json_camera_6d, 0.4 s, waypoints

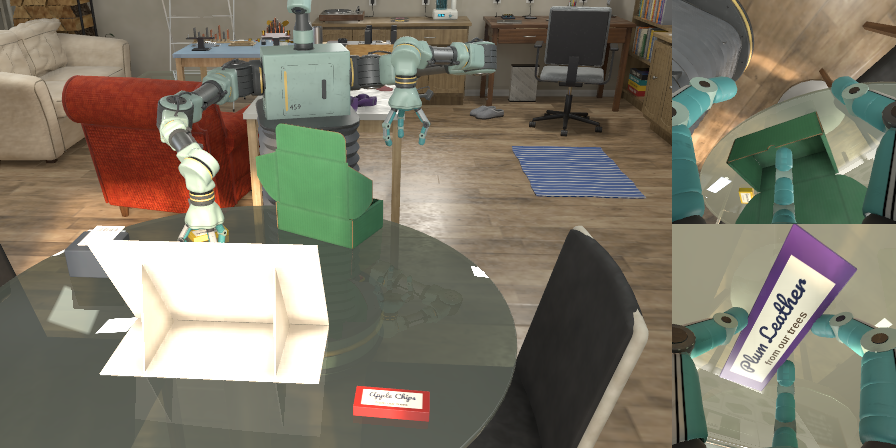R -324 82 1635, 1 91 41, 100 0 -2, 57, tips 0 -42 147, 28 19 146, -29 19 146. L 196 -247 1860, 1 92 40, 90 17 -41, 89, tips 0 53 147, 45 -26 147, -45 -26 147. Base. Camera 762, -2 -91 -41
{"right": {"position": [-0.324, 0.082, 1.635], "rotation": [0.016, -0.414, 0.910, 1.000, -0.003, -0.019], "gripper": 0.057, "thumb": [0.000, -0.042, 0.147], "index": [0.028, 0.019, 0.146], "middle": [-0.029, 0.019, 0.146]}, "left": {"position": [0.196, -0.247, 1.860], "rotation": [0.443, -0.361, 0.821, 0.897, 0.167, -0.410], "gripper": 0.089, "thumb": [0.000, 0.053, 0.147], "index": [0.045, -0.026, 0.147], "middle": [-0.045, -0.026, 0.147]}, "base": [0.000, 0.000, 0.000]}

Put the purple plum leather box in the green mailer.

{"right": {"position": [-0.325, 0.057, 1.623], "rotation": [0.016, -0.414, 0.910, 1.000, -0.003, -0.019], "gripper": 0.042, "thumb": [0.000, -0.030, 0.144], "index": [0.023, 0.008, 0.143], "middle": [-0.026, 0.010, 0.144]}, "left": {"position": [0.196, -0.248, 1.860], "rotation": [0.443, -0.360, 0.821, 0.897, 0.166, -0.410], "gripper": 0.090, "thumb": [0.000, 0.053, 0.147], "index": [0.046, -0.027, 0.147], "middle": [-0.045, -0.026, 0.147]}, "base": [0.000, 0.000, 0.000]}
